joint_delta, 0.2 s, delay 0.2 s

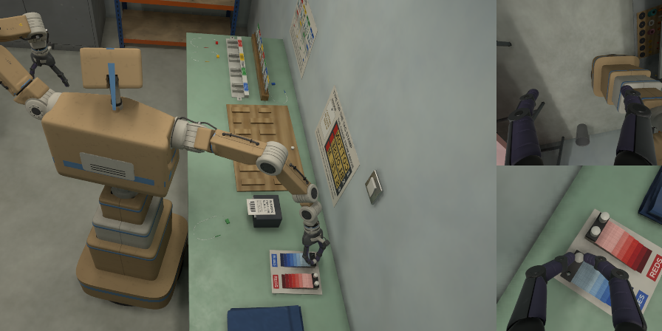R joints 39 112 -124 66 -23 14 -66, -179 -825 58, -38 -33 -86, -66 76 0, 11, tips 0 -14 146, 0 13 146. L joints -9 131 19 124 -68 35 -128, 289 413 235, 0 0 -100, 0 -100 0, 126, tips 0 75 146, 0 -74 147. Torso joints 449. Base. Camera -938 -458 1528, 62 -2 -79, 16 -98 15

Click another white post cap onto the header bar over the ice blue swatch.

R505496492498504498504489t500507498i500491497 L500500500500500500499500 B500500500
